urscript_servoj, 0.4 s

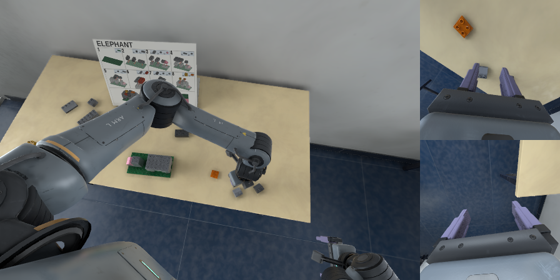R joints -15 5 7 122 20 -109 32, 329 -330 137, 0 0 -100, 84 54 0, 94. L joints 62 13 -98 85 -73 -25 40, 386 23 71, -1 0 -100, 86 -51 -1, 47. Torso joints 516. Base. Camera 205 34 863, 29 22 -93, 60 -80 0
servoj([-0.2581, 0.0809, 0.1242, 2.1285, 0.3550, -1.8993, 0.5612]) # right
rq_move(0) # right
servoj([1.0907, 0.2220, -1.7169, 1.4908, -1.2785, -0.4412, 0.7051]) # left
rq_move(127) # left
set_torso([0.516])
set_base([0.000, 0.000, 0.0000])

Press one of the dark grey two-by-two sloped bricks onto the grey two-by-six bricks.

servoj([-0.2589, 0.0795, 0.1237, 2.1297, 0.3553, -1.8997, 0.5613]) # right
servoj([1.0704, -0.0254, -1.6971, 1.1409, -1.2511, -0.4091, 0.7179]) # left
set_base([0.000, 0.000, 0.0001])
